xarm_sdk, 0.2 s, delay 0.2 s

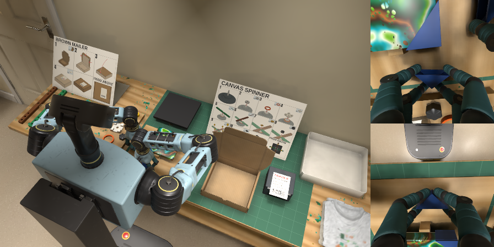R 332 29 24, 0 0 -100, 0 100 0, 5, tips 18 -11 130, 19 10 131, -19 28 131, -19 -28 131. L 422 138 23, 0 0 -100, -99 12 0, 40, tips 18 28 131, 19 -28 131, -19 -11 132, -19 10 131. Base. Camera -266 -450 1270, 57 26 -78, 42 -91 0
right.set_servo_cartesian([331.6, 28.7, 23.9, -179.7, -0.1, 180.0])
right.set_gripper_position(37)
right.move_thumb(17.9, -10.7, 130.3)
right.move_index(18.6, 10.4, 130.8)
right.move_middle(-18.6, 28.0, 130.8)
right.move_ring(-18.6, -28.0, 130.7)
left.set_servo_cartesian([422.3, 137.8, 23.1, 179.8, 0.1, -96.8])
left.set_gripper_position(303)
left.move_thumb(18.4, 27.9, 130.8)
left.move_index(18.6, -28.1, 131.1)
left.move_middle(-18.6, -11.2, 131.8)
left.move_ring(-18.6, 10.4, 131.2)
base.move(0.0, 0.0, 0.0)

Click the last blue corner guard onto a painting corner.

right.set_servo_cartesian([341.2, 10.7, 81.9, -179.8, 0.0, 186.9])
right.set_gripper_position(0)
right.move_thumb(17.6, -7.7, 129.1)
right.move_index(18.6, 6.1, 129.2)
right.move_ring(-18.6, -27.9, 130.9)
left.set_servo_cartesian([446.3, 130.7, 82.7, 179.8, 0.0, -102.7])
left.set_gripper_position(306)
left.move_thumb(18.4, 28.1, 130.9)
left.move_index(18.6, -28.5, 130.6)
left.move_middle(-18.6, -6.6, 130.3)
left.move_ring(-18.6, 6.0, 129.4)
